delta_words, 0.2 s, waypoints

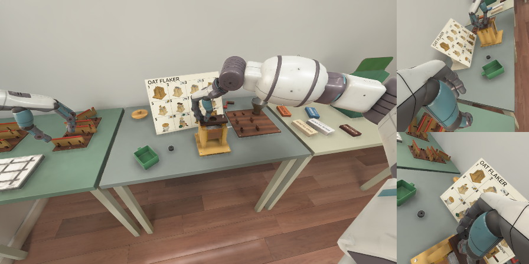R 14 399 558, 0 100 1, -72 -1 69, 15, tips 14 36 152, 31 68 153, 6 76 155. L -487 341 387, 0 100 0, -65 0 -76, 48, tips 21 -24 153, 30 -92 155, 6 -92 154. Base. Head -30 41. Camera 565, 0 66 75, 100 0 0

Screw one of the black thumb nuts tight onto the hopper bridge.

R right 2 away 3 cw 1 open 1t500500500i500501500m500501500 L right 1t500500500i500500500m500501500 B500500500
